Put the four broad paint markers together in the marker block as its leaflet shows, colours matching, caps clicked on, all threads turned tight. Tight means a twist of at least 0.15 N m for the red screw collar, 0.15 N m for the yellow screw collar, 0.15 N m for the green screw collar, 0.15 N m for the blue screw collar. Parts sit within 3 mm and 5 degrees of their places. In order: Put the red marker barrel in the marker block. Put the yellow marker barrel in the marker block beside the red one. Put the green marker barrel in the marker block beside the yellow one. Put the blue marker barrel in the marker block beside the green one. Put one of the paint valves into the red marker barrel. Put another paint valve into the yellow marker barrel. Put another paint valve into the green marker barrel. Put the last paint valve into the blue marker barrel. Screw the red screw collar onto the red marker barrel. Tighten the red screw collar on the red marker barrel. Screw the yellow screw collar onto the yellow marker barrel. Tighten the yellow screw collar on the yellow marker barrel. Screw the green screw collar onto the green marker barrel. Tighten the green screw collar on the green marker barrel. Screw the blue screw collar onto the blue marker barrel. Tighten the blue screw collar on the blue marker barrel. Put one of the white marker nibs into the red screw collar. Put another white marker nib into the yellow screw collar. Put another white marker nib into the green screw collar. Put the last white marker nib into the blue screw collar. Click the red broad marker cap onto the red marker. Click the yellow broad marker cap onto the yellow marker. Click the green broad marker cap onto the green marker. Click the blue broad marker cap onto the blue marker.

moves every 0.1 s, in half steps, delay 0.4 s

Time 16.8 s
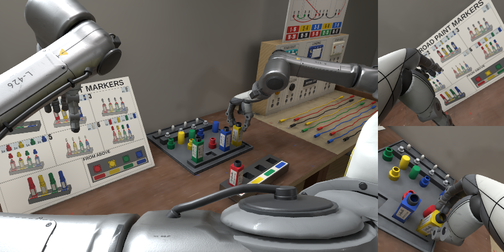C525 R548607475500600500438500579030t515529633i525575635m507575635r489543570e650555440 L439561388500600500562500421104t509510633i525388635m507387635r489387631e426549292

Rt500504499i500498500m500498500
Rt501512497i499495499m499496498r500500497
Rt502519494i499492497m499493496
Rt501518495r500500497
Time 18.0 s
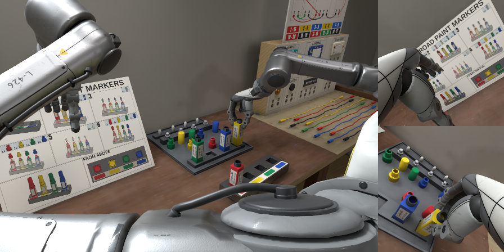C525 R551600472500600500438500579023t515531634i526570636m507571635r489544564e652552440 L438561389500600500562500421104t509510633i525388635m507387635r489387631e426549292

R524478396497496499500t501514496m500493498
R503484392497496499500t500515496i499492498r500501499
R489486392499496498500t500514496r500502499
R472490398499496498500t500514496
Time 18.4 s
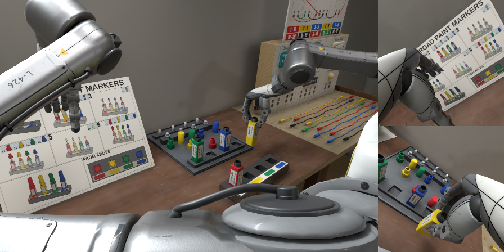C525 R559595456499600501436498577023t515531634i525571635m507570635r489545562e664544434 L439561388500600500562500421104t509510633i525388635m507387635r489387631e426549292

R461494405497496499500t500513496
R453502418497496499500t500513496i499493498
R455506437499496498500t500513496
R468514460t500514496
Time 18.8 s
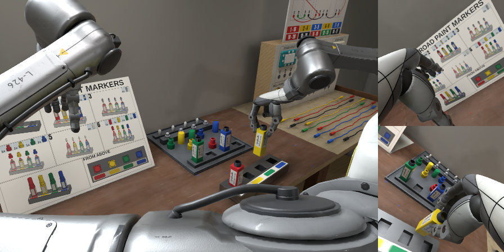C525 R558592435500600502434499575023t515531634i525571635m507571635r489547560e660543436 L439561388500600500562500421104t509510633i525388635m507387635r489387631e426549292

R485520480t500515496i499492498
R497514490t500516496
Rt500516496m500492497
Rt500516496
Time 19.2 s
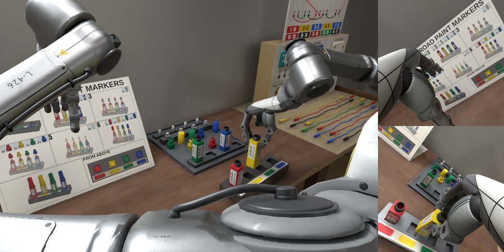C525 R549594422501600501432500574023t515531634i525570635m507570635r489547560e644551443 L438561388500600500562500421104t509510633i525388635m507387635r489387631e426549292

Rt500515496
R500500500t500514496i499493498m499493497
R500506500500498500500t500514496
R498512501t500513496
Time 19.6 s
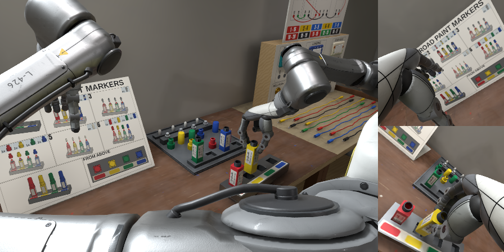C525 R549596421501600501432500574023t515531634i525570635m507570635r489547560e643552443 L439561388500600500562500421104t509510633i525388635m507387635r489387631e426549292

R498514501501498502500t500513497m500494498
R500516500t499514496
R501512497t500515496
R501506497t499515496m500493498
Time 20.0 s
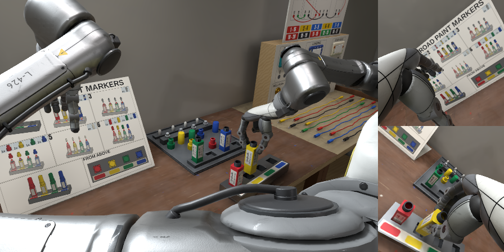C525 R548597421501600501432500573023t515531634i525570635m507570635r489547560e643553443 L439561388500600500562500421104t509510633i525388635m507387635r489387631e426549292

Rt499514496
Rt499514496
Rt499514496i500493498
Rt499514496
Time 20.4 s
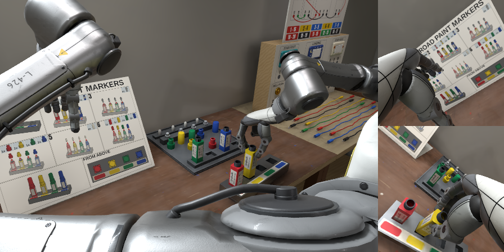C525 R548600422500600501431499573023t515531634i525570635m507570635r489547560e644555443 L439561388500600500562500421104t509510633i525388635m507387635r489387631e426549292

Rt499514496m499494497
Rt499513496i499494498
Rt499513497
R503498497t499514497
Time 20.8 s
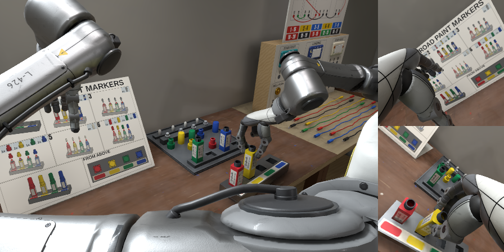C525 R548600422500600501431499573023t515531634i526570635m507570635r489547560e644555443 L439561388500600500562500421104t509510633i525388635m507387635r489387631e426549292

Rt499516496i499493499m500493498
Rt499517495i499492498
Rt499516495
Rt499514496i499493498
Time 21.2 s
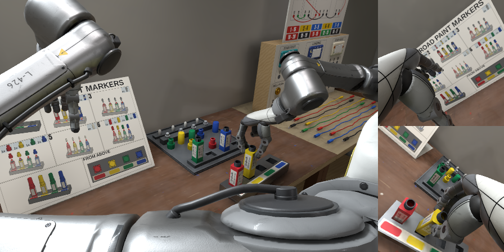C525 R548600421500600501431499573023t515531634i526570635m507570635r489547560e644555442 L438561388500600500562500421104t509510633i525388635m507387635r489387631e426549292

R502500499t499512496i499494498m500493497
R501502497t499512497m500494498
R501506497t499512497
R501512496t499514497
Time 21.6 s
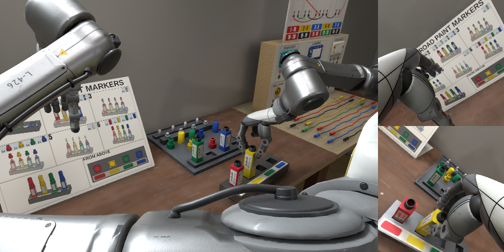C525 R548600421500600501431499573023t515531634i526570635m507570635r489547560e644555442 L439561388500600500562500421104t509510633i525388635m507387635r489387631e426549292

R501516497t499515496m499493498
R501518497t499515496
R499518498t499514496
R501516497t499514496
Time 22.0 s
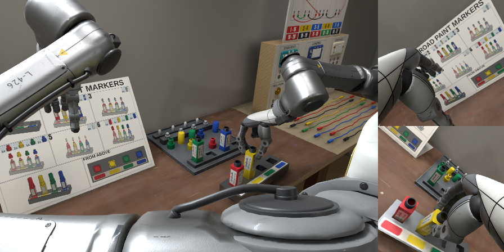C525 R548602421500600501431499573024t515531634i526570635m507570635r489547560e644556442 L439561388500600500562500421104t509510633i525388635m507387635r489387631e426549292

R501512497t499513496m500494497
Rt498513496
R501502497t498513497
Rt499515496i499493498m500493498
